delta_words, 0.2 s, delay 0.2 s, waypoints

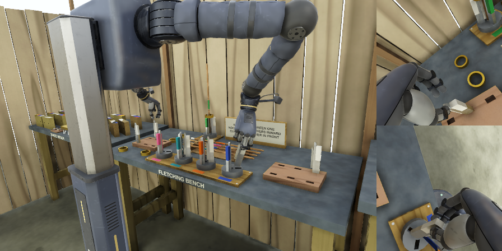R 198 307 870, -15 89 43, -16 41 -90, 6, tips 15 36 124, 24 57 125, 6 56 125, -11 42 56, -22 42 51. L -223 287 1440, 0 100 0, -63 0 -77, 23, tips 15 -28 124, 24 -66 126, 6 -65 125, -10 -41 66, -21 -39 60. Base. Camera 1221, -2 24 97, 100 6 0

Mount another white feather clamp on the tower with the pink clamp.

R down 7 ccw 2 tipright 1 close 6t503524489i498489495m499489494r501500500l501498502 L right 1 down 21 near 1 cw 1 open 1t500500500i500500500m500500500r500500500l500500499 B500500500
